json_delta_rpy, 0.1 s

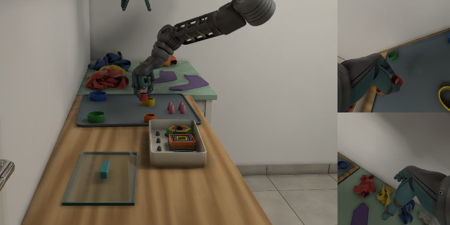R 432 -299 349, 1 1 -100, 100 0 1, 96, tips 15 -12 123, 21 106 124, 4 106 125, -13 107 122. L 430 279 80, 0 -1 -100, -87 -49 1, 14, tips 15 -24 124, 15 -63 125, 7 -44 67, -10 -40 59. Base. Camera 508 1805 447, -11 -96 -27, -99 11 2

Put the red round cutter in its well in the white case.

{"left": {"position": {"x": -4.9, "y": 23.5, "z": -0.1}, "rotation": {"roll": 0.0, "pitch": 0.0, "yaw": 1.4}, "grip": 0.00, "middle": {"middle_x": 0.1, "middle_y": 0.0, "middle_z": -1.6}, "ring": {"ring_x": 0.0, "ring_y": -0.6, "ring_z": -1.1}}}
